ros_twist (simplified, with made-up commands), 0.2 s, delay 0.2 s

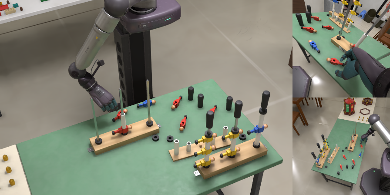R 364 -298 65, -10 29 -95, 94 33 0, 21, tips 15 22 125, 15 72 126, 7 44 74, -10 40 66, -22 39 60. Base. Camera 1781 -709 1464, -68 28 -68, 41 91 -4

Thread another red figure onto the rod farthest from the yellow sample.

twist: {linear: {x: 0.002, y: 0.008, z: -0.002}, angular: {x: 0.00, y: -0.02, z: 0.01}}
gripper: {position: 0.021}
thumb: {thumb_x: 0.000, thumb_y: 0.000, thumb_z: 0.000}
index: {index_x: 0.000, index_y: 0.000, index_z: 0.000}
middle: {middle_x: 0.000, middle_y: 0.000, middle_z: 0.000}
ring: {ring_x: 0.000, ring_y: 0.000, ring_z: 0.000}
little: {little_x: 0.000, little_y: 0.000, little_z: 0.000}
cmd_vel: {linear: {x: 0.000, y: 0.000}, angular: {z: 0.00}}
